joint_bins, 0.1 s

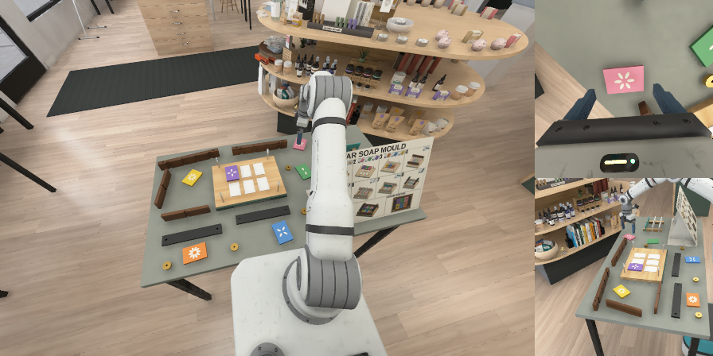R joints 14 58 66 0 55 105, 726 -169 886, 0 0 -100, -87 49 0, 96. Torso joints 540. Base. Camera -3 137 1563, 59 -11 -80, -18 -98 0

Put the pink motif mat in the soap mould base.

128 132 127 127 126 128 222 128 128 128 128
